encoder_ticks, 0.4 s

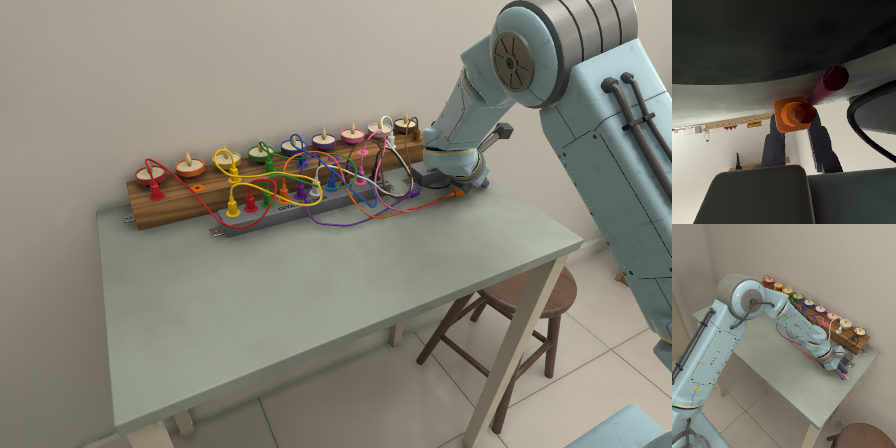R joints -11 44 -25 101 -70 41 -69, 615 -200 806, 17 -75 -64, 98 22 0, 21. Torso joints 374. Base. Camera 91 419 1244, 71 -38 -60, -45 -89 2
1923,2551,1761,3197,1255,2513,1258,21,374,0,0,2048

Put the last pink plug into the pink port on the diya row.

1922,2551,1760,3198,1254,2512,1259,0,374,0,0,2048
